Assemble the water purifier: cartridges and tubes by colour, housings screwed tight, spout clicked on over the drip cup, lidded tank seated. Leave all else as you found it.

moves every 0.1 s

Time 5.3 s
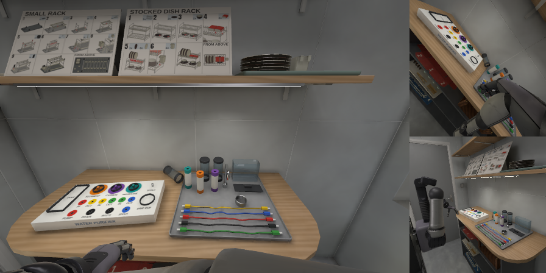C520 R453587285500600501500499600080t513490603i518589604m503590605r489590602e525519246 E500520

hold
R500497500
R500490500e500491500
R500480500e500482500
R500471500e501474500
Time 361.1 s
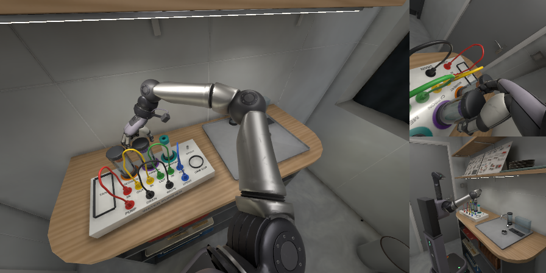C545 R440595335501600501423501436060t512502605i520575605m505575605r492534555e526550324 E457545

R499499498500449501500i500495500m500495500
Rt500503500i500495500m500495500
Rt500503500i500495500m500501500
R502499498500497500500t500503500i500495500
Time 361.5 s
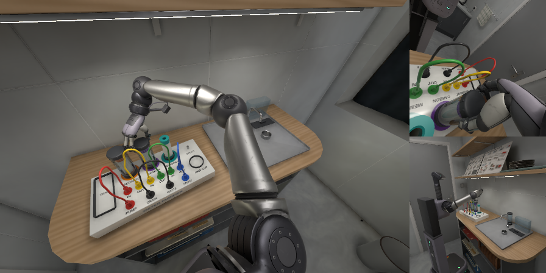C545 R440595335500600500450500414054t513505605i520571605m505573605r492534555e515553324 E457545

Rt500509500m500494499r500500499
Rt502526497i499487499m500485498r500500498
Rt503540490i498479497m499479495
Rt504541488i498478496m499480495r500500498
R500499499500505500500t504542487i498477495m499478494r500500498
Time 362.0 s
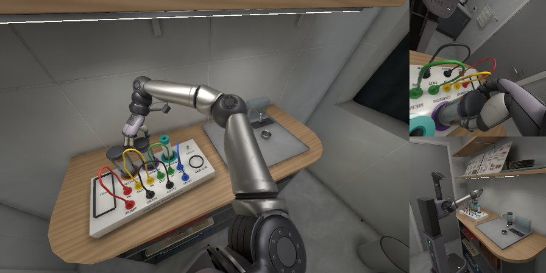C545 R440595335500600500450500413049t512508605i519569606m505570605r492534553e515553324 E457545

R499499499500522500500m500478494r500500498e521498501
R499500499500537500500r500500498
R500500499500541500500r500500498
R500499499500537500500
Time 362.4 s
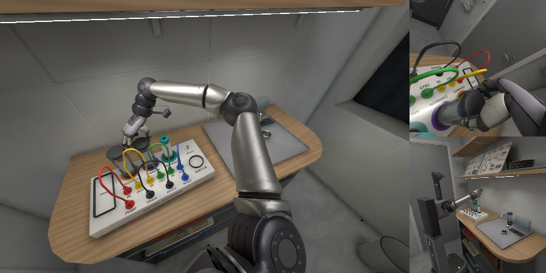C545 R440595335500600500427501432049t512508605i520569605m505570605r492534551e523551325 E457545

R500500499500531500500r500500498
R500500499500529500500
R500500499500528500500
R500500500500527500500r500501498
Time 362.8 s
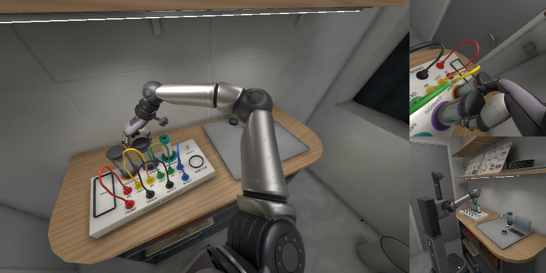C545 R440595335500600500408500460049t512508605i520569605m505571605r492534549e530548323 E457545

R500500500500527500500e514488493
R501500500500527500500
R501500500500527500500
R501500500500527500500r500501499
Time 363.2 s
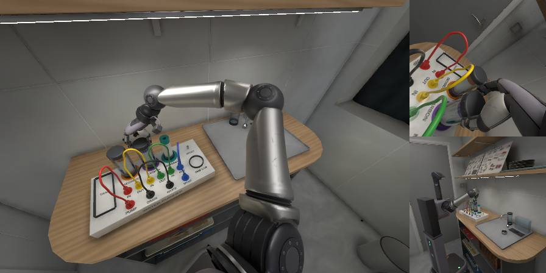C545 R440595335500600500401500489049t511508605i520569605m506571605r492535547e534543321 E457545

R501500500500528500500
R501500500500528500500
R501500501500528500500
R501500501500526499500t510541487m498476493
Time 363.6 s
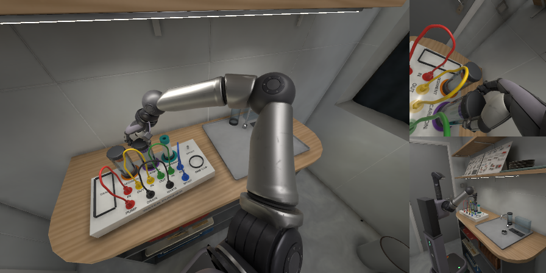C545 R440595335499600500402499518048t507509604i521569605m506572605r492536547e534535316 E457545

R501499502500522499500
R502499502500517499500t513541487e491481484
R502500502500513499500
R502500502501512499500t515541487
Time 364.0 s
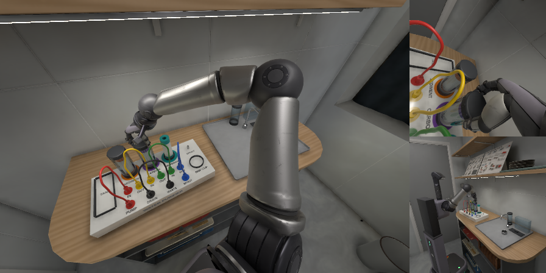C545 R440595335500600500407500536048t505509604i521568605m507572605r492536547e531529310 E457545

R501499500500499500500
Rt518541486
hold
hold
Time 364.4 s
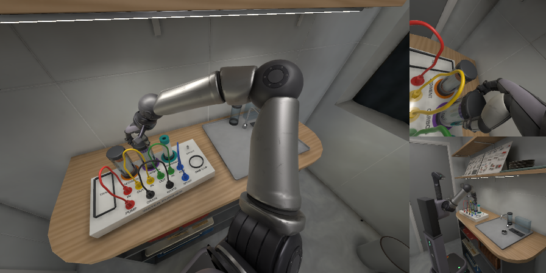C545 R439595334499600499406499534048t507509604i521568605m507572605r492536547e531529311 E457545

Rt518542486
Rt516536490i496481496m498479494
Rt507516499i498492499m499491499
R501499500500501499500t500499500i500501500m500501500
R502499501500500499500t500498500i500502500m500502500
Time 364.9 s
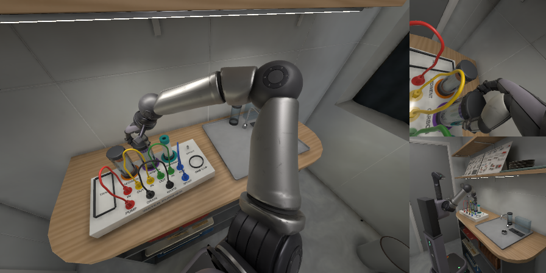C545 R439595334499600499406499534052t506507604i522570605m507573605r492536547e532530311 E457545

R502499502501498499500t501497500i500503500m500502500
R502499502501498499500t501497499i500503500m500503500
R501499502501497499500t502490499i499509500m499509500r500499503
R500497501500497499500t504489500i498513500m499515500r500499504
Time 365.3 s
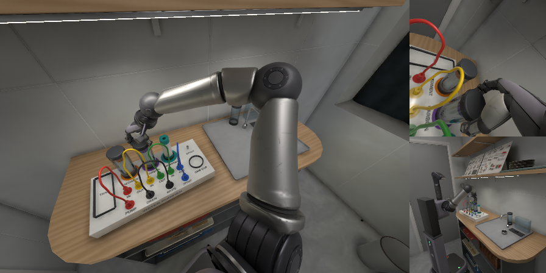C545 R440595335500600500405500531066t508501604i521578606m506580606r492535548e532531312 E457545

R500494500t504496501i498507500m499506500r500500505
R501484501t503495500i499506499m499506499r500499505
R503473504500501500500i500501500m499500500r500499504
R516473518500507500500t501497500i500501500m500499500r500499503
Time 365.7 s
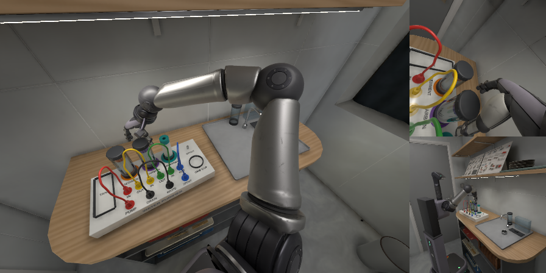C545 R440590336500600500405501530080t512494604i520586605m505587605r492534554e533531312 E457545

R531481535499513501500m500497500
R546492552498519501500t501500501
R553499561498522502500r500500501e533514502
R556502564498523501500e530516503
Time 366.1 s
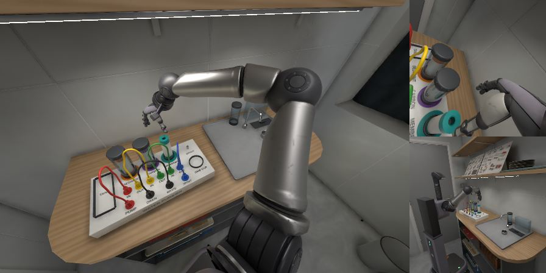C545 R454587352498600498413500549078t512494604i520585605m505585605r492534555e541533311 E457545

R556503563498524501500e526517504
R556503563498524501500
R558504562498524501500
R560503560498524501500
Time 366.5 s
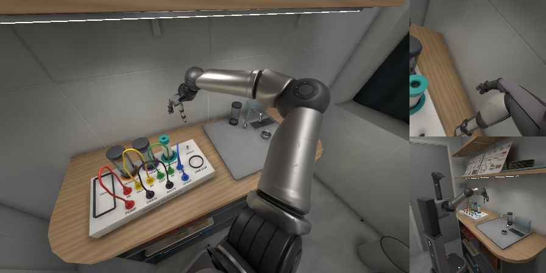C545 R472588373496600496428500570078t513494605i520585605m505585605r492534556e549538312 E457545

R562503558499523500500
R564503555500523499500e511512503
R567503552500523498500e509512503
R569503548500523498500e509512503
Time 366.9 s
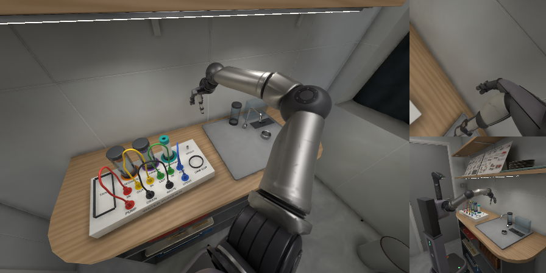C545 R493589391495600496448501586078t513494605i520585605m505585605r492534556e553542313 E457545

R572503546501523498500e507511503
R573503543501523497500e504511504
R574502541502523497500
R574502540502522496500
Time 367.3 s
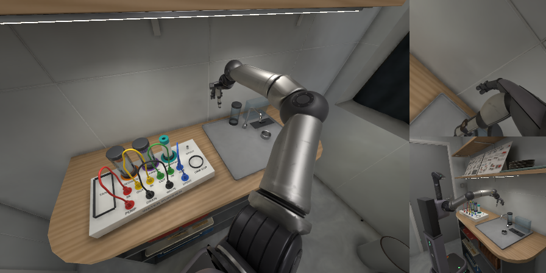C545 R517590405496600497472501596078t513494605i520585605m505585605r492534556e554546314 E457545

R575502539502522496500
R571505537502521496500
R566509534502520497500
R551515526502515497500
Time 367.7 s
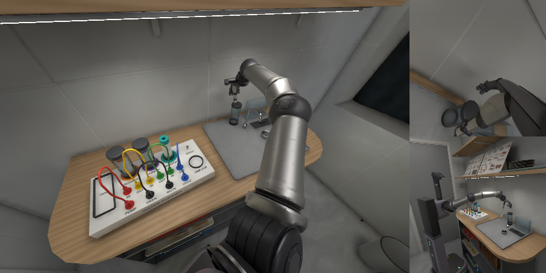C545 R539593417499600499494501600078t513494605i520585605m505585605r492534556e550550319 E457545

R534519518501510498500
R518516509
hold
hold
